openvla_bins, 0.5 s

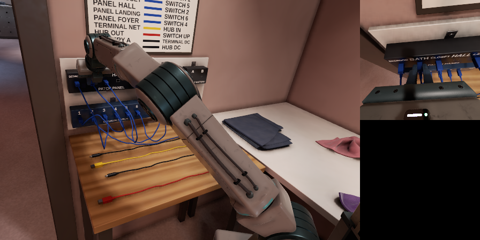R -328 -145 858, -42 32 85, 86 -14 48, 14. Base. Camera 555, 11 -89 -45

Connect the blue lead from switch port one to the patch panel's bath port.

128 128 127 128 128 128 67 128 128 128
